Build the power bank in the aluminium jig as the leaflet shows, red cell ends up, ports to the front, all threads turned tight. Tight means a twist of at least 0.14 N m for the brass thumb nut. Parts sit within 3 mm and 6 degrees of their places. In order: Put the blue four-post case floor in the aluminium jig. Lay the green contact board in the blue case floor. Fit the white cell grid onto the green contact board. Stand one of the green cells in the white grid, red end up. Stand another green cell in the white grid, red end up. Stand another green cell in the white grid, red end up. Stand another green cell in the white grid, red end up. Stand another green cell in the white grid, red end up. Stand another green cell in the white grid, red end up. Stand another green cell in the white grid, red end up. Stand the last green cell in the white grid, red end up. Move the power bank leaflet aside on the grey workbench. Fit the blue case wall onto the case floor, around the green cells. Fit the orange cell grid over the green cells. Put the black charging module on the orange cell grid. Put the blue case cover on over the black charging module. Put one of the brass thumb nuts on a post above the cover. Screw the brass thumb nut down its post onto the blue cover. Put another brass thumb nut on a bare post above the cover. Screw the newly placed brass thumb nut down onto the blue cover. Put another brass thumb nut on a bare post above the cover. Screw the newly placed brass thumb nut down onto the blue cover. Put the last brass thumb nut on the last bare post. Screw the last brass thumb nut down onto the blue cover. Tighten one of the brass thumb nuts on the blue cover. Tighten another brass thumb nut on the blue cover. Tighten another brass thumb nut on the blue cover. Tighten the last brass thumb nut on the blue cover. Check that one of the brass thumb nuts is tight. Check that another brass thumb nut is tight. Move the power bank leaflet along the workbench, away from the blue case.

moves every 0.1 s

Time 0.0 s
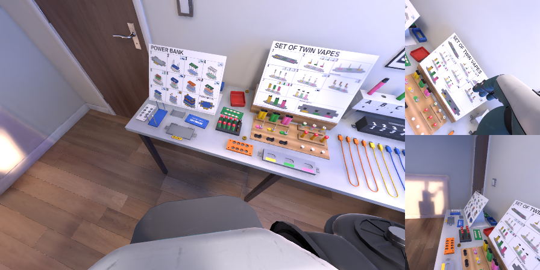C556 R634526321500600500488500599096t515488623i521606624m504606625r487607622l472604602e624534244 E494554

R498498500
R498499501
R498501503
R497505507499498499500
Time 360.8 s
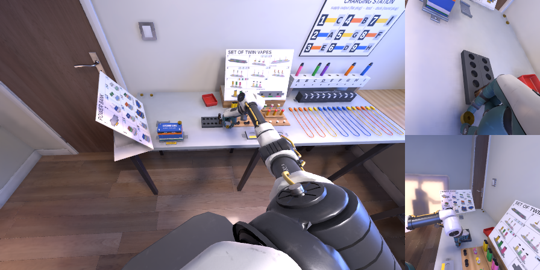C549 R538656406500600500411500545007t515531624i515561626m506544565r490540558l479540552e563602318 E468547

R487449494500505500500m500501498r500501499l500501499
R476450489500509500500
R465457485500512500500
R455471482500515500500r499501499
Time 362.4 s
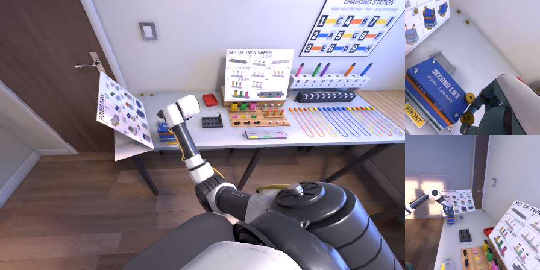C549 R476633383500600501469499595007t515531624i515561626m506545563r490542556l478542551e509622295 E468547

R500498499
hold
hold
hold
hold
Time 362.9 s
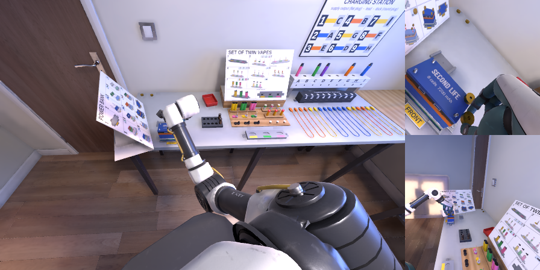C549 R475633383500600501469499595007t515531624i515561626m506545563r490542556l478542551e509622294 E468547

hold
R497499498
R495499498
R494499498
R494498498501500500500
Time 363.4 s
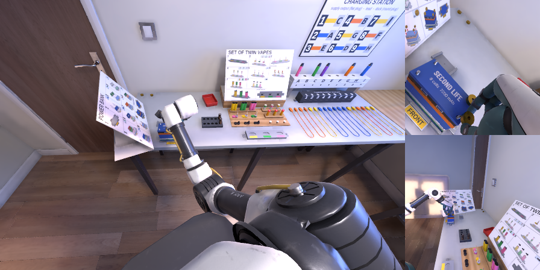C549 R474634383500600501469499595007t515531624i515561626m506545563r490542556l478542551e508621294 E468547

R494499497
R494499497
hold
hold
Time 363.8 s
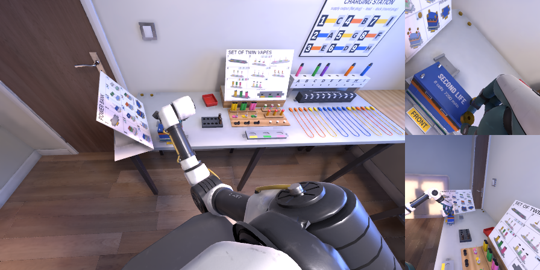C549 R472634383500600502469499595007t515531624i515561626m506545563r490542556l478542551e506621293 E468547

R500500499
R500501499
R500502499
R500502499
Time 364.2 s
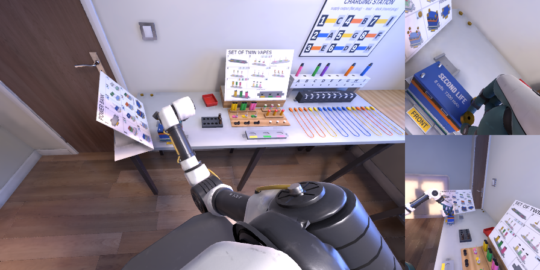C549 R472635383500600502469498595007t515531624i515561626m506545563r490542556l478542551e506621293 E468547

R500503498
R500502498
hold
R500498499
hold
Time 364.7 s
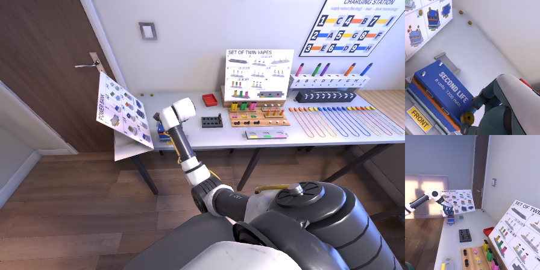C549 R472636383500600502469498595007t515531624i515561626m506545563r490542556l478542551e507622293 E468547

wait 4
Rt501510497i502490497m500500501r500500501l500500501
Rt500497500i500503500m500500502r500499502
Rt499495500i501505500m500500503l500499502
Rt495497500i505503500r500500502l501499502
R499498498t490501500i510500500m500500502r500500502l501499502
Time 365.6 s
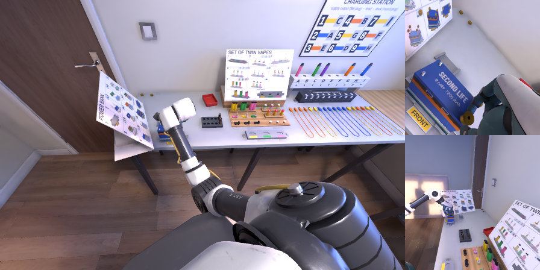C549 R472636383500600502469499595013t514527624i517565626m507545566r490541559l478541553e507622293 E468547

Rt487505500i512495500m500500502r500500502
Rt490507500i509493500r500500502l500500501
Rt497509500i502492499m500500502l500500501
Rt506512499i495488497
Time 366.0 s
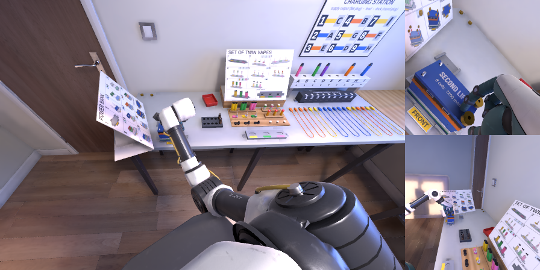C549 R472636382500600502469499595003t501533624i529558626m506545568r490541561l478540555e506622292 E468547

Rt512514498i493485495r500500501
Rt513508499i494489497l501500501
Ri495489496m500500501
Rt512509498i494489495
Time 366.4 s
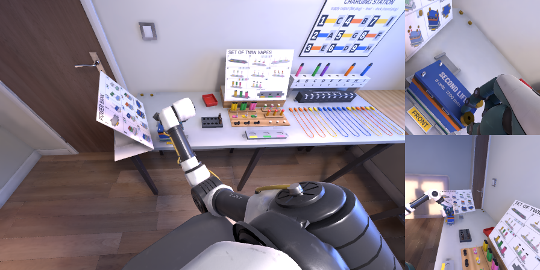C549 R472636383500600502469498595001t505535625i526557626m506545569r490541562l479540556e506622292 E468547

Rt512511497
Rt512512496i495487494
Rt512513495i495487494r500500501
Ri496486494
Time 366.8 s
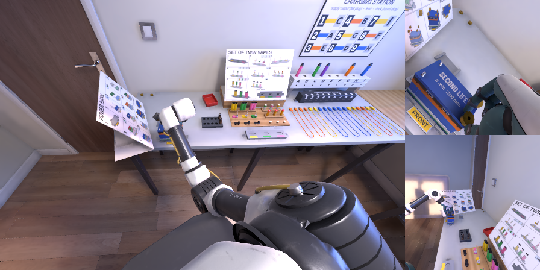C549 R472636383500600502469498595004t508533625i522559626m506545569r490541562l479540556e506622292 E468547

Rt511515494i497485494
hold
Rt503500500i498501500
Rt502497500i500504500
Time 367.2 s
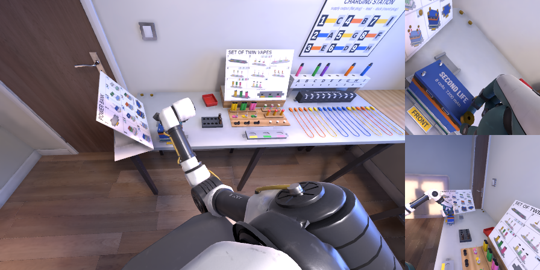C549 R472636382500600502469499595008t516530625i515561626m507545570r490541563l479540556e506622292 E468547

Rt501496500i500505500
Rt498497500i502503500
Rt491500500i507500500
Rt486504500i512496500
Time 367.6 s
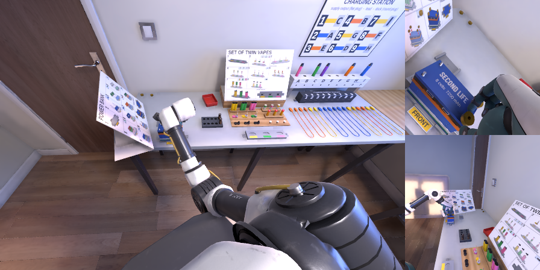C549 R472636382500600502469498595014t513526625i518565626m507545570r490541563l479540556e506622292 E468547

Rt486507500i512494500
Rt493508499i506493499
Rt503511499i498489498
Rt510514498i493486496
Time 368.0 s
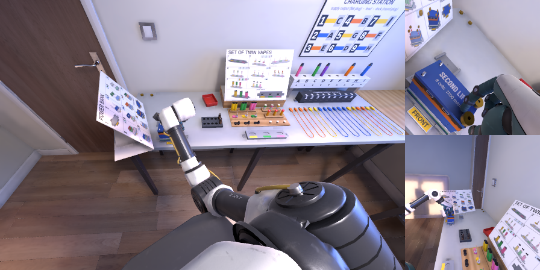C549 R472636382500600502469499595003t501534624i529558625m507545570r490541563l479540556e506622292 E468547

Rt512514497i493485495
Rt513509499i495489496
R500499499t513509498
Rt513510497i495489495
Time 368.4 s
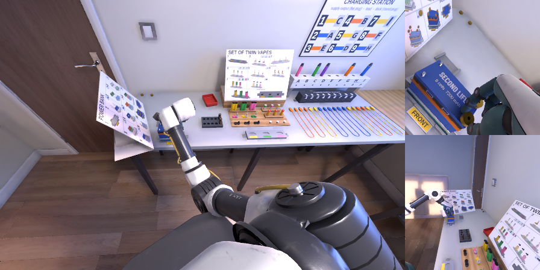C549 R472636383500600502469498595001t505535625i526557626m507545570r490541563l479540556e506622292 E468547

Rt513511496i494488494
Rt513513496
Rt512514495i495487494
Rt512516495
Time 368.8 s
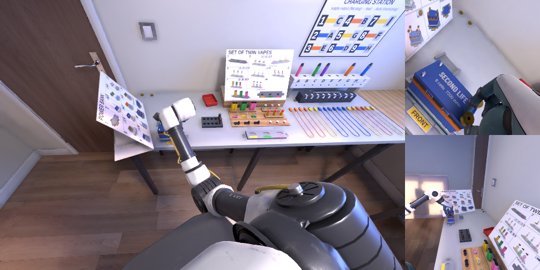C549 R472636383500600502469498595006t509531625i520559626m507545570r490541563l479540556e506622292 E468547

Ri498485495
hold
Rt503498499i498502500
Rt502495500i499505500
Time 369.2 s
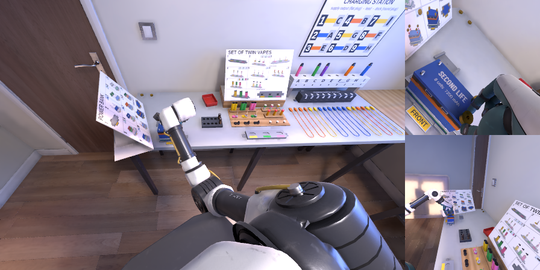C549 R472636383500600502469498595008t515530625i516561626m507545570r490541563l479540556e506622293 E468547

Rt500496500
Rt495498500i505502500
Rt488503500i510498500
Rt486506500i513495500
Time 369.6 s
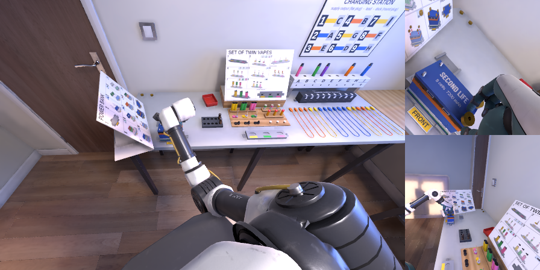C549 R472636383500600502469499595013t510527625i520564626m507545570r490541563l479540556e506622292 E468547

Rt490508500i509493500
Rt499510499i502491498
Rt508513498i495487496
Rt512514497i493485495
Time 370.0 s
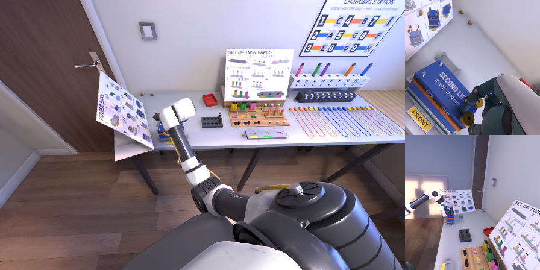C549 R472636383500600502469499595000t502536624i528557625m507545570r490541563l479540556e506622292 E468547

Rt513509499i494488496
Rt513508499
Rt513509498i494488495
Rt513510497
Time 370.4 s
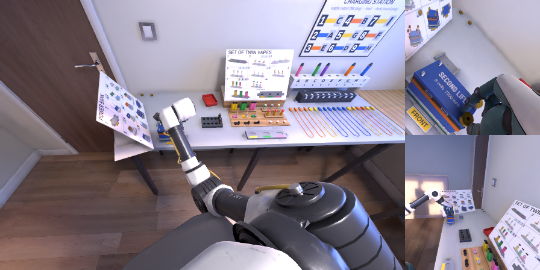C549 R472636383500600502469498595002t505535625i525557626m507545570r490541563l479540556e506622292 E468547

Rt513512496i494487494
Rt513513495i495487494
hold
Rt512515495i498486495
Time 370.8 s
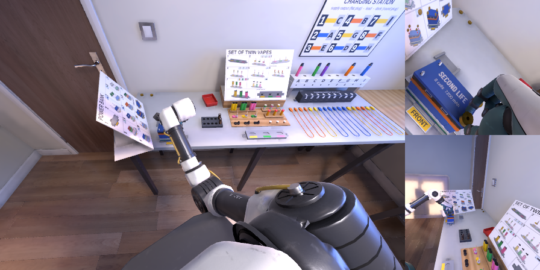C549 R472636383500600502469498595005t509532624i519559626m507545570r490541563l479540556e506622292 E468547

hold
Rt505499500i498502500
Rt504496500i499505500
Rt503495500i499506500
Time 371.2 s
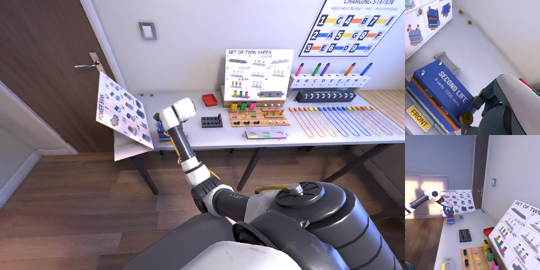C549 R472636383500600502469498595008t513530625i515561626m507545570r490541563l479540556e506622292 E468547

Rt499497500i503504500
Rt491501500i509500500
Rt486505500i513496500
Rt487507500i511493500
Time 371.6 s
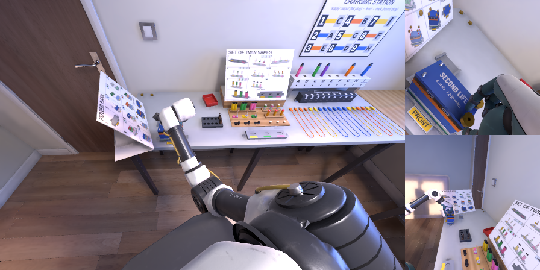C549 R472636383500600502469499595012t507527625i524564626m507545570r490541563l479540556e506622292 E468547

Rt495509499i504492499
Rt505512499i497488498
Rt511515498i493485496
Rt514509499i494488496
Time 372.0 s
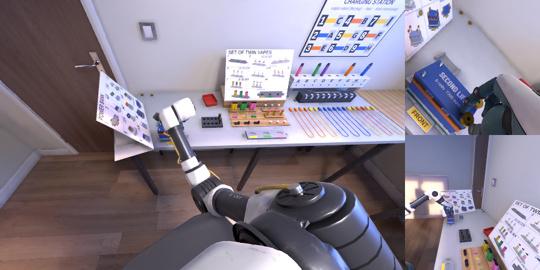C549 R472636383500600502469498595000t503536624i527556626m507545570r490541563l479540556e506622292 E468547

Rt513509499
Rt513509498i495489495
Rt512510497i494488495
Rt513511496i494488494
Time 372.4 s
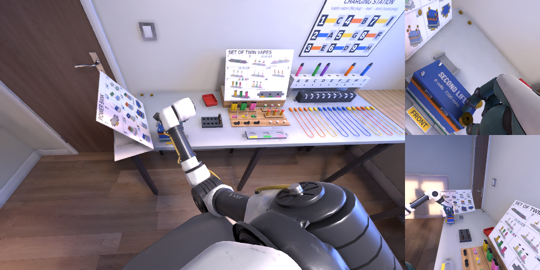C549 R472636383500600502469498595002t506535625i525557626m507545570r490541563l479540556e506622292 E468547

Rt513512495i495487494
Rt513514495i497487494
Ri498486495
hold
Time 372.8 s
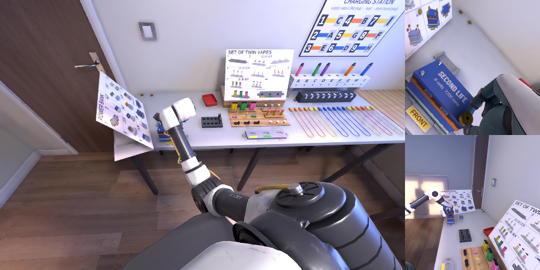C549 R472636383500600502469498595005t511532624i518559626m507545570r490541563l479540556e506622292 E468547

Rt506499500i498502500
Rt505497500i499504500
Rt504495500i499506500
Rt501497500i501504500
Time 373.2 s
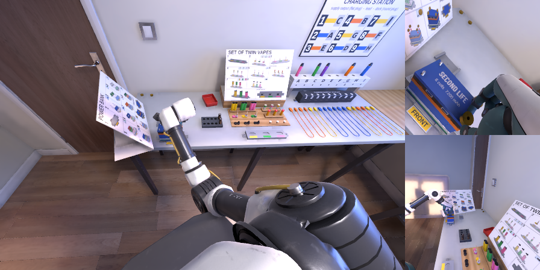C549 R472636383500600502469499595011t515528625i516562626m507545570r490541563l479540556e506622292 E468547

Rt494500500i506501500
Rt487504500i511497500
Rt486507500i513494500
Rt492508500i508493500
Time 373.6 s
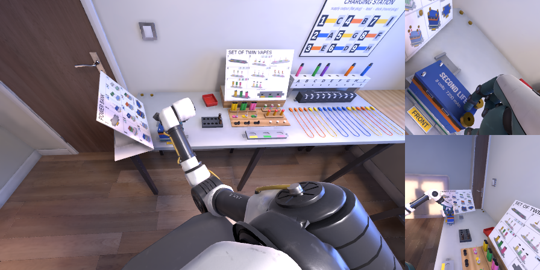C549 R472636383500600502469498595009t504529625i526562626m507545570r490541563l479540556e506622292 E468547

Rt501510499i500490498
Rt509513498i494486496
Rt512514497i493485495
Rt513509499i494489496
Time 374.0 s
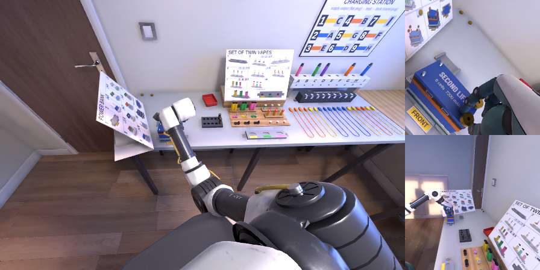C549 R472636383500600502469498595000t503536624i528556626m507545570r490541563l479540556e506622292 E468547

hold
Rt513509498i494489495
Rt513511497i494488495
Rt513512496i494487494
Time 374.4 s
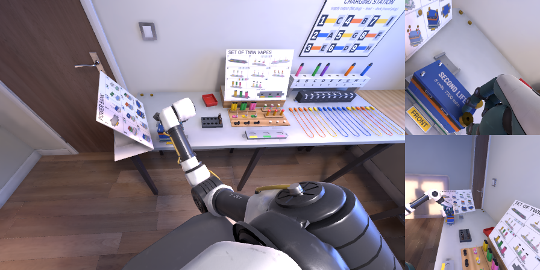C549 R472636383500600502469498595002t506534625i524558626m507545570r490541563l479540556e506622292 E468547

Rt513513495i495487494
Rt513514495i497486494
Ri498486495
hold
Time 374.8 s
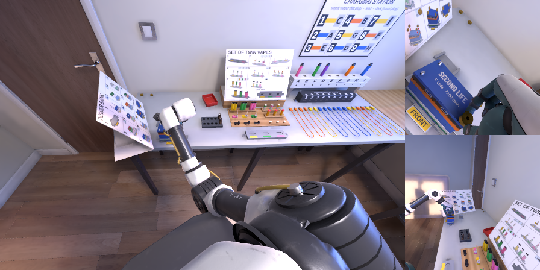C549 R472636383500600502469498595006t511531624i517559626m507545570r490541563l479540556e506622292 E468547

Rt506498500i498503500
Rt504495500i499506500
hold
Rt497498500i504503500
